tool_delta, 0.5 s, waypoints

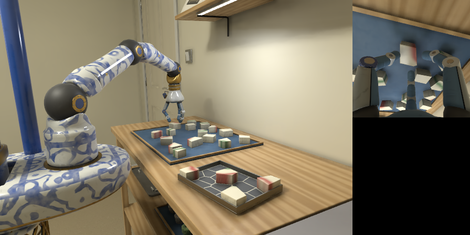R -12 254 1239, 1 100 1, 99 -1 12, 51, tips 0 -34 146, 29 16 147, -29 17 147. Base. Camera 310, -1 19 98, 100 4 0

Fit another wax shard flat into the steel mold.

R497494518500499499499t500500500i500500500m500500500 B500500500
